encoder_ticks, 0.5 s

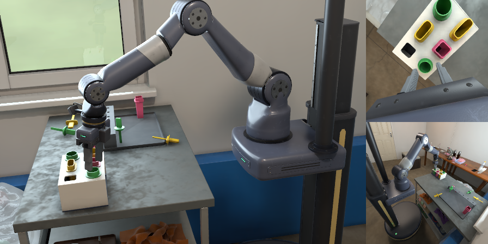R joints -13 53 61 -6 61 46, 640 108 133, 12 -7 -99, -51 -86 0, 48. Torso joints 519. Base. Camera 588 1259 683, -17 -92 -36, -98 20 -4
1905,2646,2746,1975,2737,2573,48,519,0,0,2048

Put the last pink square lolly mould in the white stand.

2001,2567,2848,1974,2714,2567,48,519,0,0,2048
